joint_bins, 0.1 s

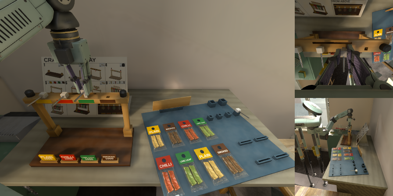R joints -60 119 62 91 58 114 -25, 653 47 272, 0 0 -100, -34 -94 0, 18. Torso joints 608. Base. Head -20 36. Camera 238 -30 493, 76 -28 -59, -34 -94 0

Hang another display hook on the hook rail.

127 127 129 130 129 126 127 17 128 128 128 128 128 128
